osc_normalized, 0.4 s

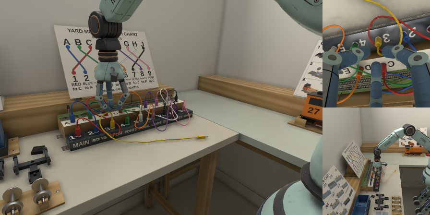R 547 122 115, -1 -3 -100, 67 74 -3, 22, tips 0 -19 146, 16 9 146, -16 9 147. Base. Camera -39 349 326, 76 -56 -33, -58 -81 4

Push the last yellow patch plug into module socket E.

[-0.245, -0.305, 0.220, -0.241, 0.147, 0.174, 0.70, 0.000, 0.007, 0.003, 0.000, 0.000, 0.000, 0.000, 0.000, 0.000, 0.000, 0.000, 0.000]
